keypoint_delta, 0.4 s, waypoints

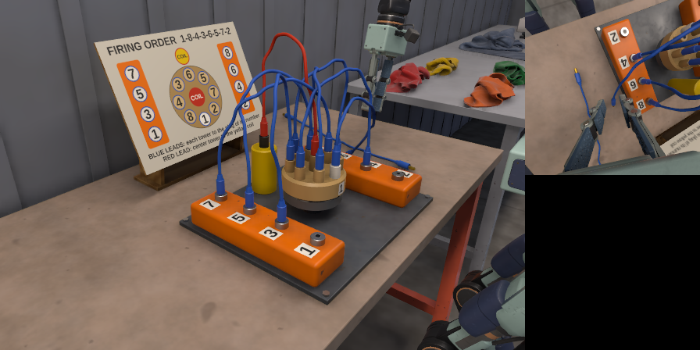R 277 333 1070, -15 97 -19, -74 -24 -63, 32. Base. Camera 1311, 0 45 89, 100 0 0

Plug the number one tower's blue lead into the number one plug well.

R492611506458497523442486559 B500500500
